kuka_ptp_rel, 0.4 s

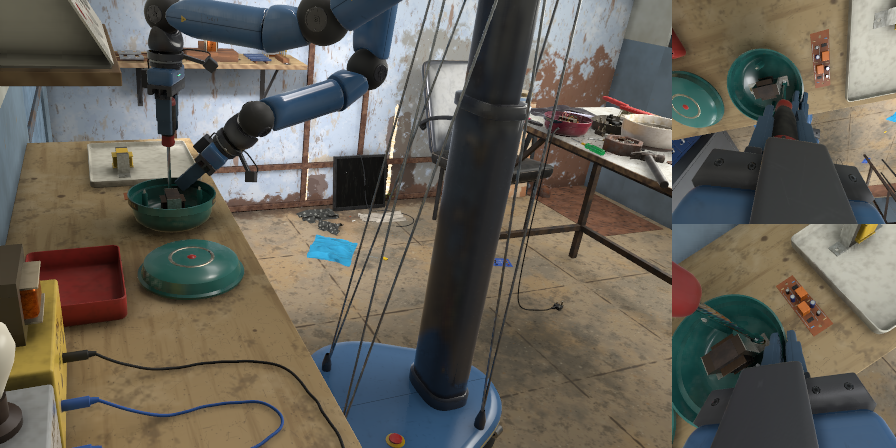R joints -18 -3 84 -38 -51 60, 531 -178 856, 65 -28 -71, -42 -91 -2, 11. L joints -37 46 46 0 -92 13, 566 -147 993, 1 0 -100, -40 -92 -1, 30. Torso joints 803. Base. Camera 710 1100 1350, -36 -84 -41, -93 36 8

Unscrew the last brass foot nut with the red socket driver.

R: PTP_REL {A1 0.14, A2 0.16, A3 -0.28, A4 0.08, A5 0.14, A6 -0.09}
R: GRIP(0.1)
L: PTP_REL {A1 -1.12, A2 -2.64, A3 13.13, A4 -1.82, A5 -8.44, A6 9.62}
L: GRIP(0.0)
